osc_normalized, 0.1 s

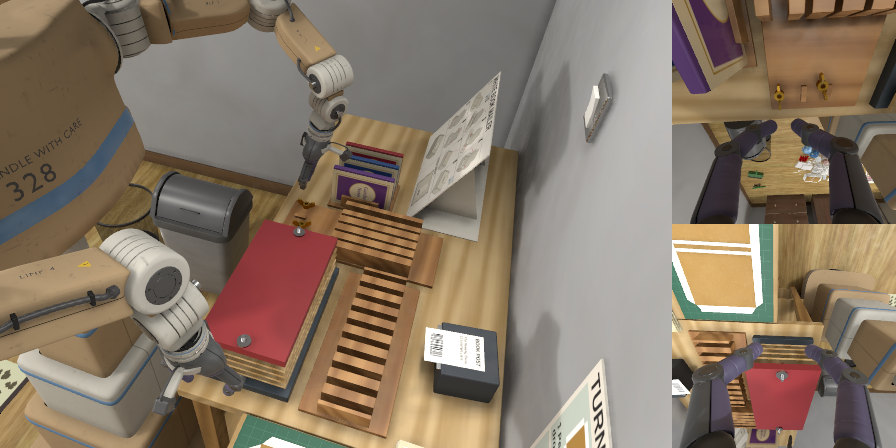R 414 -159 200, -1 16 -99, -100 -4 0, 49, tips 0 -33 146, 0 33 147. L 337 452 107, -20 -1 -98, 2 -100 0, 15, tips 0 16 146, 0 -16 147. Base. Camera 680 -473 914, -19 69 -69, 94 32 6

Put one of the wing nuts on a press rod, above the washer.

[0.000, 0.000, 0.000, 0.000, 0.000, 0.000, 0.21, 0.000, 0.000, 0.000, 0.000, 0.000, 0.000, -0.014, 0.011, -0.069, 0.005, 0.009, 0.000, 0.75, 0.000, 0.000, 0.000, 0.000, 0.000, 0.000, 0.000, 0.000, 0.000]
